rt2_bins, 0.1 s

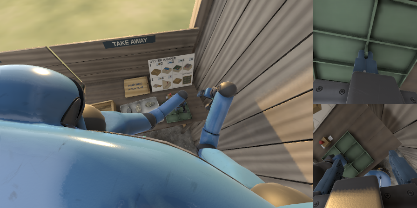R 552 -149 275, 36 10 -93, 2 -100 -9, 94. L 522 2 30, 0 -1 -100, 55 -84 0, 3. Base. Camera 90 24 878, 43 17 -89, 38 -93 0

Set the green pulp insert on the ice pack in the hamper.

0 128 128 128 128 128 128 0 128 128 135 128 128 128 242 128 128 128
